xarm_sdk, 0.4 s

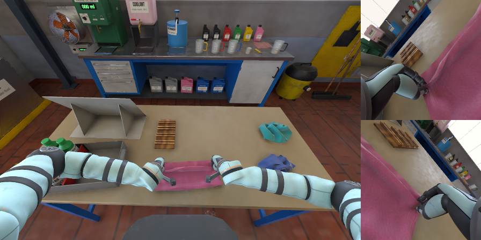R 373 -162 869, 0 0 -100, 100 3 0, 0, tips 11 41 101, 18 47 105, 3 40 102. L 361 90 868, 0 0 -100, -100 0 0, 0, tips 13 -34 104, 18 -45 105, 3 -40 104. Base. Head 0 45. Camera 85 0 1505, 69 0 -72, 0 -100 0
right.set_servo_cartesian([372.7, -161.8, 868.9, -179.9, 0.2, 91.7])
right.set_gripper_position(0)
right.move_thumb(11.2, 41.0, 100.5)
right.move_index(18.3, 46.8, 105.0)
right.move_middle(3.4, 40.4, 102.1)
left.set_servo_cartesian([360.8, 90.1, 868.4, -180.0, 0.2, -90.1])
left.set_gripper_position(0)
left.move_thumb(13.0, -33.9, 103.6)
left.move_index(17.6, -44.8, 104.6)
left.move_middle(3.3, -40.4, 104.2)
base.move(0.0, 0.0, 0.0)
head.move(0.1, 45.0)

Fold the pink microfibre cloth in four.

right.set_servo_cartesian([369.3, -162.3, 887.2, -180.4, -0.3, 91.2])
right.move_thumb(17.2, 67.1, 84.7)
right.move_index(15.3, 21.8, 92.0)
right.move_middle(4.4, 34.3, 99.1)
left.set_servo_cartesian([356.0, 90.4, 886.7, -180.0, -0.3, -90.6])
left.move_thumb(18.1, -67.6, 82.7)
left.move_index(15.6, -21.8, 91.6)
left.move_middle(4.8, -28.6, 97.3)
base.move(0.0, 0.1, 0.0)
